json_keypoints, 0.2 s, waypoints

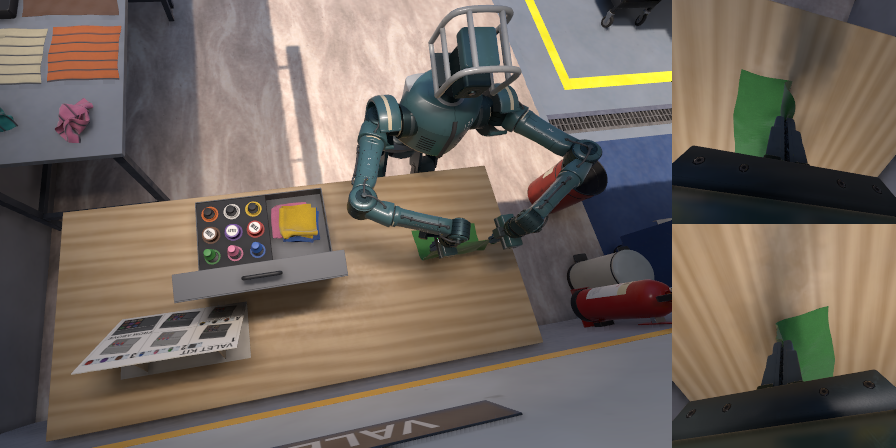R 472 -83 153, 0 1 -100, -100 3 0, 2. L 481 146 153, 0 -1 -100, 100 -4 0, 2. Base. Camera 678 -597 1287, -29 16 -94, 20 98 10
{"right": {"points": [472.3, -84.2, 272.7, 482.7, -83.3, 152.7, 460.8, -82.6, 152.8]}, "left": {"points": [480.6, 147.2, 272.6, 492.0, 146.0, 152.7, 469.5, 146.9, 152.6]}, "base": [0.0, 0.0, 0.000]}

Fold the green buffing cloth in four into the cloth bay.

{"right": {"points": [473.2, -84.4, 265.7, 484.4, -84.2, 145.7, 461.6, -83.5, 145.8]}, "left": {"points": [481.7, 148.3, 266.1, 493.8, 147.5, 146.2, 470.7, 148.4, 146.1]}, "base": [-0.1, 0.0, 0.000]}
